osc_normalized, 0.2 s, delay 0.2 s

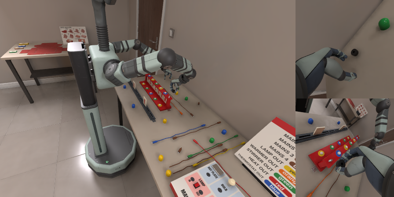R 478 -219 179, 1 -1 -100, -17 99 -1, 20, tips 13 20 105, 20 52 105, 6 53 106, -8 36 47. L 683 174 46, 1 -1 -100, -100 1 -1, 53, tips 13 -6 105, 20 -71 106, 6 -72 105, -9 -34 56. Base. Camera -73 -887 714, 36 71 -60, 91 -41 7

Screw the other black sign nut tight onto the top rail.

[0.006, -0.015, -0.006, 0.004, 0.002, 0.000, 0.88, 0.000, 0.000, 0.000, 0.000, 0.000, 0.000, 0.000, 0.000, 0.000, 0.000, 0.000, 0.000, 0.008, -0.013, -0.001, 0.004, 0.002, 0.000, -0.30, 0.000, 0.000, 0.000, 0.000, 0.000, 0.000, 0.000, 0.000, 0.000, 0.000, 0.000, 0.000, 0.099, -0.076, -0.001]
